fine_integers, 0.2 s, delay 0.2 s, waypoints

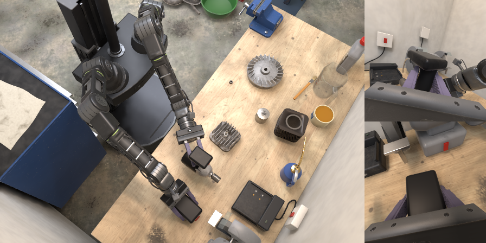R 729 -444 28, 64 -8 -77, -12 -99 0, 76. L 664 -285 181, 79 -62 -1, -62 -79 0, 34. Camera 810 -630 1525, -21 31 -93, 82 58 1
72931,-44441,2827,29093,-1821,10568,7591,66430,-28466,18070,18450,-6393,18291,3408

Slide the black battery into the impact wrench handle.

72540,-42927,9668,29064,-1698,10645,6594,66485,-28408,18410,18384,-6401,18358,0
